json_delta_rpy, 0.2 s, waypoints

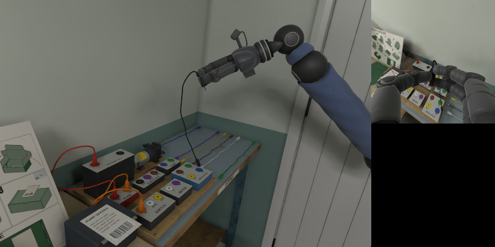R 811 -189 1186, 86 3 -50, 4 -100 0, 3, tips 0 -15 158, 15 9 161, -15 13 161. Base. Camera 742 553 1304, 13 -94 -33, -98 -16 8

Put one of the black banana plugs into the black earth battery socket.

{"arm": {"position": {"x": 36.7, "y": 17.8, "z": -24.8}, "rotation": {"roll": 0.1, "pitch": -0.2, "yaw": 1.0}, "grip": 0.00, "thumb": {"thumb_x": 0.0, "thumb_y": 7.3, "thumb_z": -3.5}, "index": {"index_x": 0.0, "index_y": -7.0, "index_z": -4.0}, "middle": {"middle_x": 0.0, "middle_y": -7.0, "middle_z": -4.0}}, "base": {"forward": 0.0, "left": -0.1, "turn_left": 0.0}}
